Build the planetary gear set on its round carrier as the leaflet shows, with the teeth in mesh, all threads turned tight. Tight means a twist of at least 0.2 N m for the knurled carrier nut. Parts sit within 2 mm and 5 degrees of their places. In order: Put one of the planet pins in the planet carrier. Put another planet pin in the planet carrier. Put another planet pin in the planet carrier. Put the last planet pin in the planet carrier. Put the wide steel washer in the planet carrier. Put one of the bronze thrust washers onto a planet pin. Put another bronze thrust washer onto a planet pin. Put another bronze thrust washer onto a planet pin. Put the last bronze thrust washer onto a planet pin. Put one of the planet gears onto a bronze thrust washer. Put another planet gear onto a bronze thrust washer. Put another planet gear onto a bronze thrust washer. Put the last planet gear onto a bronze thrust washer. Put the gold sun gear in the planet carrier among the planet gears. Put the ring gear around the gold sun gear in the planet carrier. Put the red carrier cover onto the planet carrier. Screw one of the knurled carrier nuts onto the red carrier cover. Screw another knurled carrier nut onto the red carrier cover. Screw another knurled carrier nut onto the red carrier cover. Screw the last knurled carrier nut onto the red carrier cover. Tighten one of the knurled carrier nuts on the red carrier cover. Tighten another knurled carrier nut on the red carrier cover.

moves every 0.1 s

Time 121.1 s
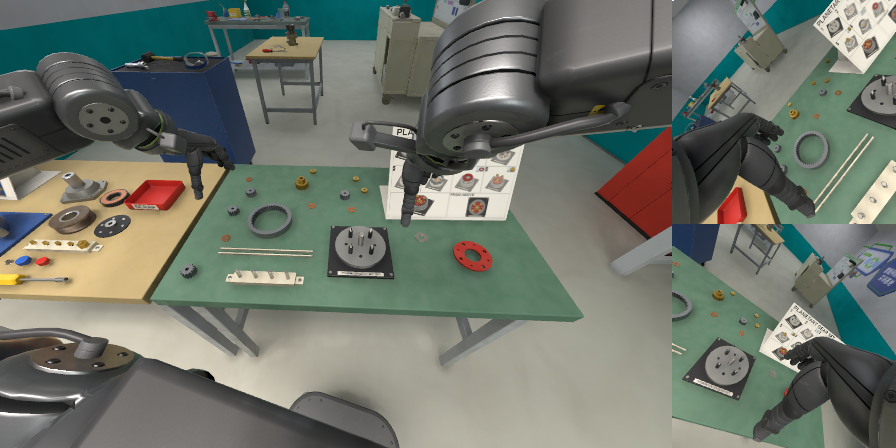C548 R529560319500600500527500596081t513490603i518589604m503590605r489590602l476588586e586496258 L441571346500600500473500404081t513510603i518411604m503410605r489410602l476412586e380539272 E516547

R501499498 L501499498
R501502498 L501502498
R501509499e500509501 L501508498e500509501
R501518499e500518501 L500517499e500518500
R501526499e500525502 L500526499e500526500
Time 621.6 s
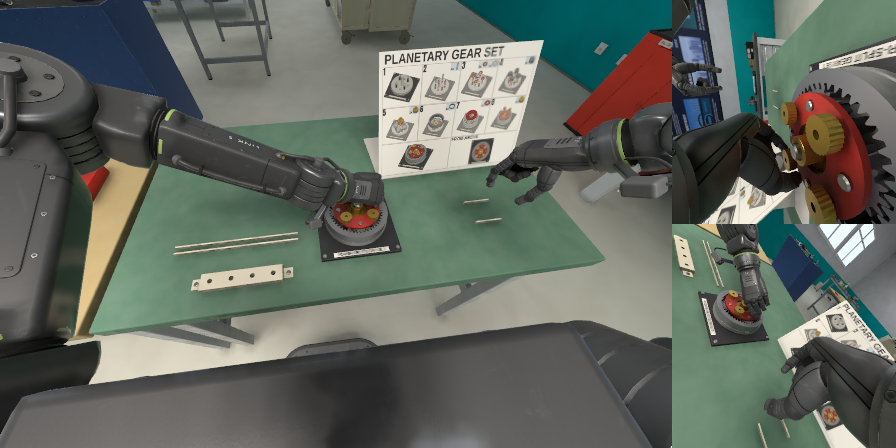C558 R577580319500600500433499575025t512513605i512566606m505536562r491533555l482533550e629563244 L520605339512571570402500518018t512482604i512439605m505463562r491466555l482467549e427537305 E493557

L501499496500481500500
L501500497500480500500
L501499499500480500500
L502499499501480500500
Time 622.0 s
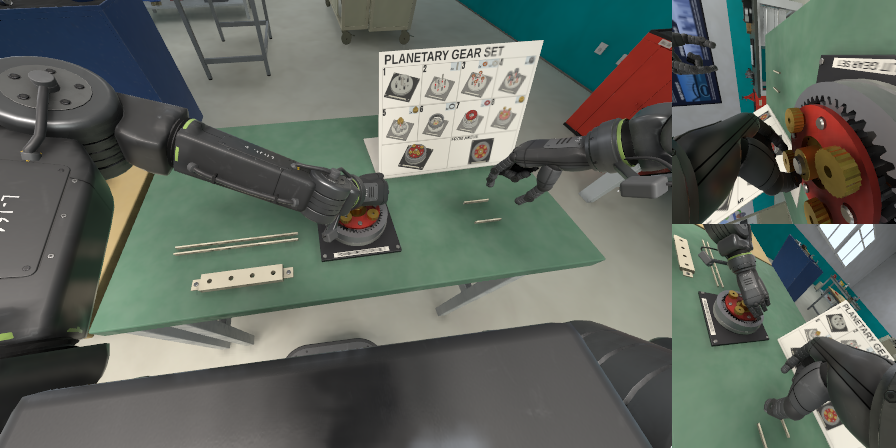C558 R577580319500600500433499575025t512513605i512566606m505536562r491533555l482533550e629563244 L520605339496571570400500494018t512482604i512439605m505464562r491466555l482467550e430540307 E493557

L502499499501480500500
L502499498501483500500
hold
hold
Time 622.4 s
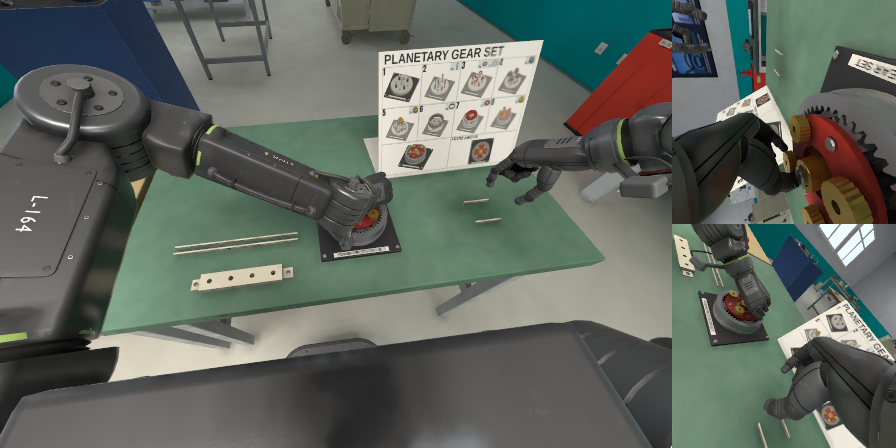C558 R577580319500600500433499575025t512513605i512566606m505536562r491533555l482533550e629563244 L520605339483571569403500476018t512482604i512439605m505464562r491466555l482467550e436543308 E493557

L499499499
hold
hold
L499500499500499500500
Lt500498500i500503500
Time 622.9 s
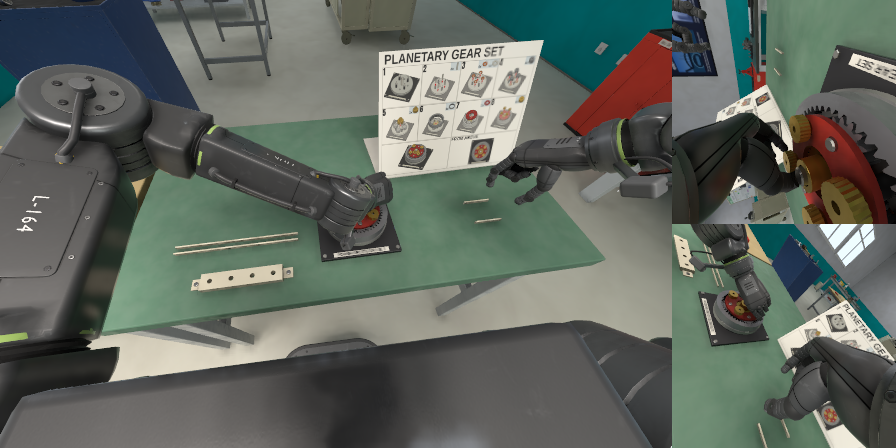C558 R577580319500600500433499575025t512513605i512566606m505536562r491533555l482533550e629563244 L520606339482570569403500476018t512482604i512439605m505464562r491466555l482467550e437543308 E493557

Lt500496500i500505500
L500499500500500499500i500505500
Lt500497501i500505500
Lt500501500i500505500
L499499499i500502500
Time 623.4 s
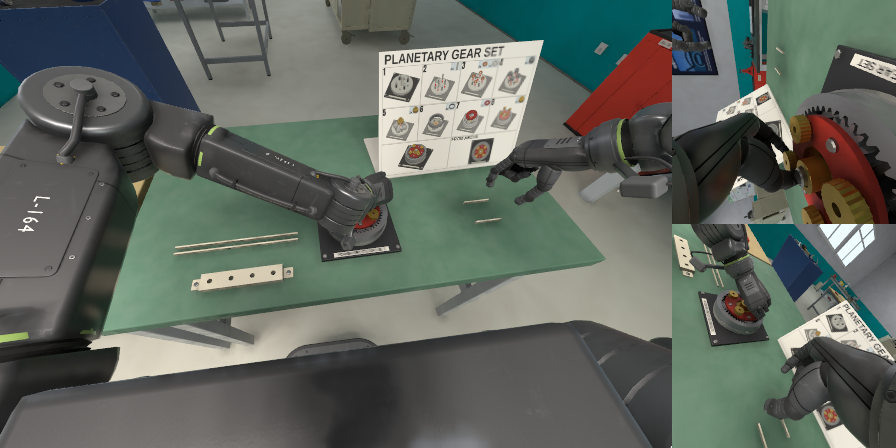C558 R577580319500600500433499575025t512513605i512566606m505536562r491533555l482533550e629563244 L520605339483571569403500475014t512481605i513445606m505464562r491466555l482467550e437543308 E493557

Lt501488497i502512496m500500499r500500499
Lt502475492i504522491m500500497r500500497l500500498
L499499499500501500500t504468487i506530484
L498499498500504500500i505529485m500500497
L498499498500507500500t504469487i505529485m500500497r500500498l501500498e494494498
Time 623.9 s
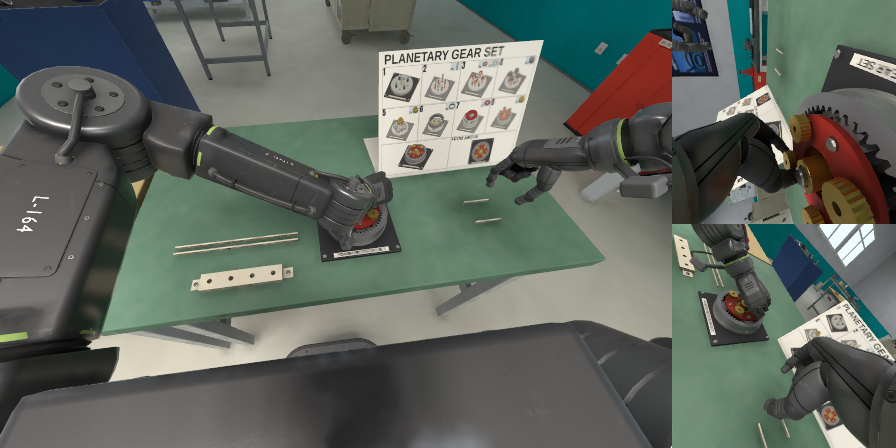C558 R577580319500600500433499575025t512513605i512566606m505536562r491533555l482533550e629563244 L520606339484571569403500477011t512478604i513447605m505463559r491466553l482467548e436543308 E493557

L498499498500510500500r500500498
L498499498500510500500m500500497r500500498l501500498
L498499498500508500500
Lm500500498r500500498l500500498
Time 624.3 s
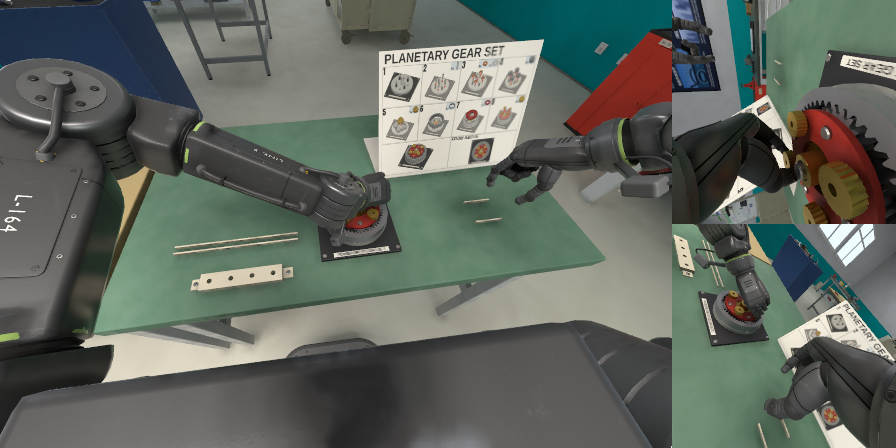C558 R577580319500600500433499575025t512513605i512566606m505536562r491533555l482533550e629563244 L520605339492571570401500488010t513478604i513447605m505463556r492466551l483467546e433541307 E493557

Lm500500498
hold
Li506530485m500499498r500499498l500499499
hold
L499499499500504500500
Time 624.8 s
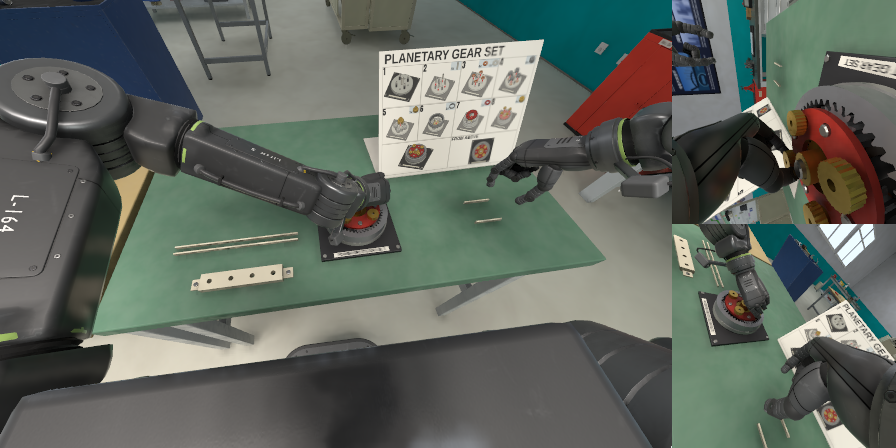C558 R577580319500600500433499575025t512513605i512566606m505536562r491533555l482533550e629563244 L520605339493571570401500489010t513477604i513446605m505462553r492465548l482466544e433541307 E493557

L499499499500507500500
L498499498500510500500
L498499498500510500500
hold
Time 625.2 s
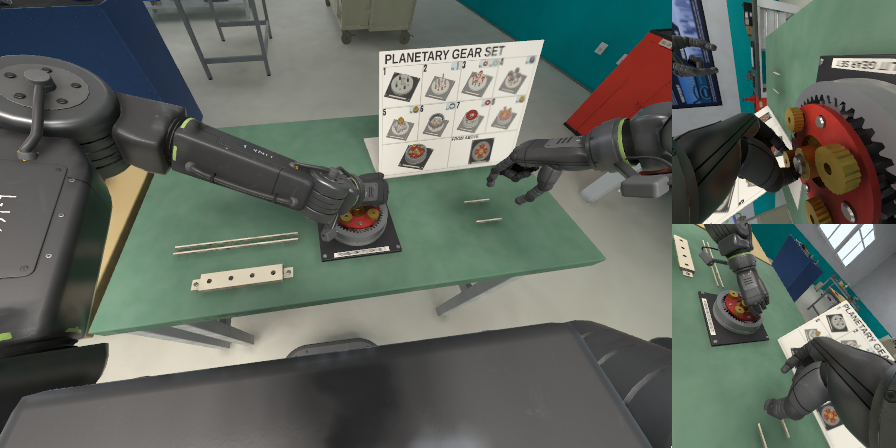C558 R577580319500600500433499575025t512513605i512566606m505536562r491533555l482533550e630563244 L520605339500571571400500500010t515477604i513446605m505462553r492465548l482466544e430540306 E493557

Lt501471488r500499499l500499499
hold
L500500499500501499500
hold
hold
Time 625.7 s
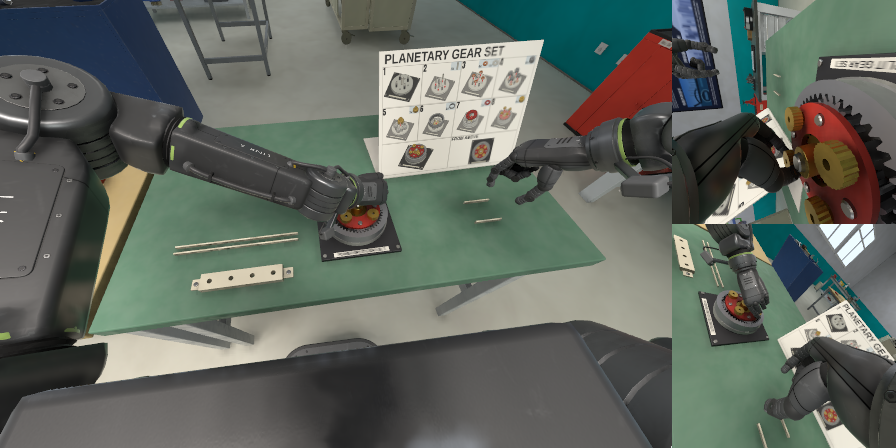C558 R577580319500600500433499575025t512513605i512566606m505536562r491533555l482533550e630563244 L520605339501571570400500501010t515477604i513446605m505462553r492464547l482465543e429540306 E493557

L499500498500505500500
L499499498500508500500
hold
Lt499471488i506531484
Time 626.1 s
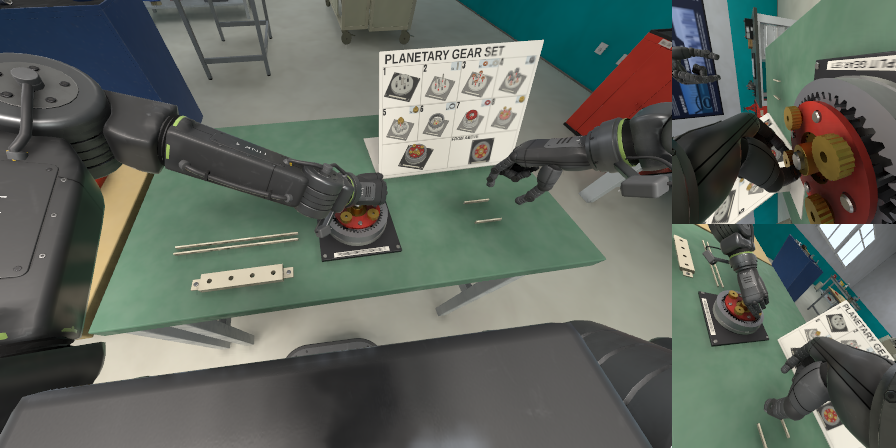C558 R577580319500600500433500575025t512513605i512566606m505536562r491533555l482533550e630563244 L520605339505571570400500507010t515477604i513446605m505462553r492464547l482465543e428539306 E493557

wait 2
Lt499485496i503517494
Lt501500500i499500500
Lt500501500i500499500
Lt500501500i500498500
L499500500t499501500i500498500
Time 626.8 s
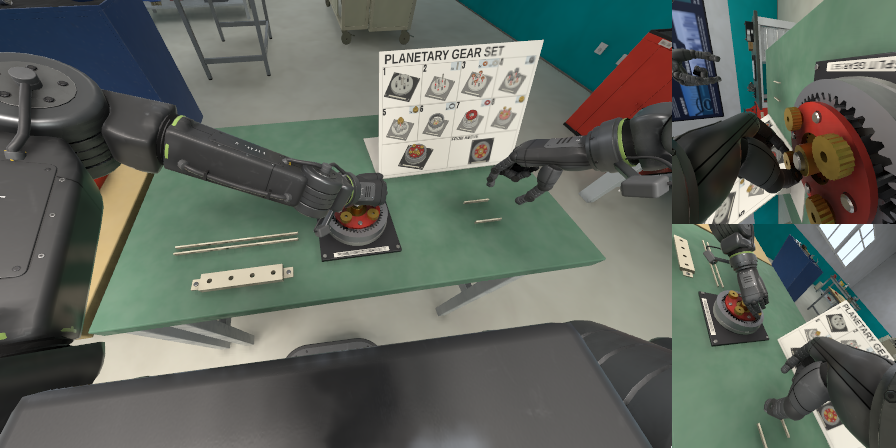C558 R577580319500600500433499575025t512513605i512566606m505536562r491533555l482533550e629563244 L520605339506571570400500508014t515480604i512444606m505462553r492464547l482465543e428539306 E493557

Lt500502500i500497500
Lt500503500i500497500
hold
Lt499501500i500498500m500501502r500500501l500500501
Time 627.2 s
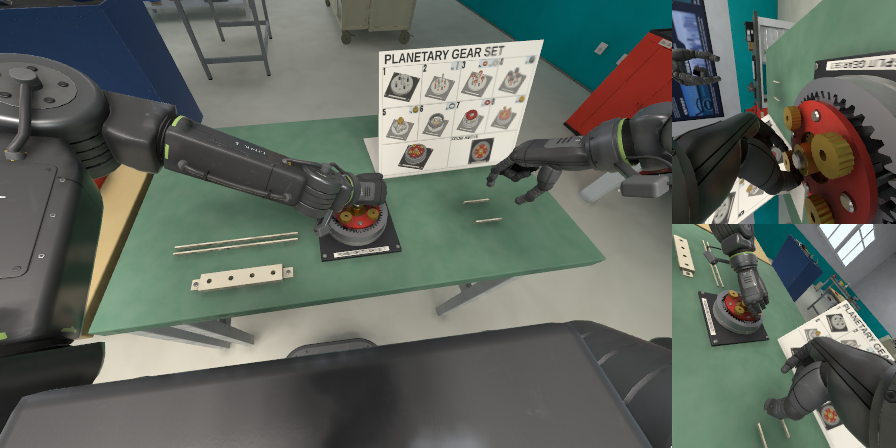C558 R577580319500600500433499575025t512513605i512566606m505536562r491533555l482533550e629563244 L520605339506571570400500508018t515482604i512441606m505462553r492464547l482465543e428539306 E493557

Lm500500505r500503503l501502502
Lt498500500m500500505r500501505l500502504
Lm500500505r500501503l500501503
Lm500500502r500500502l500500502
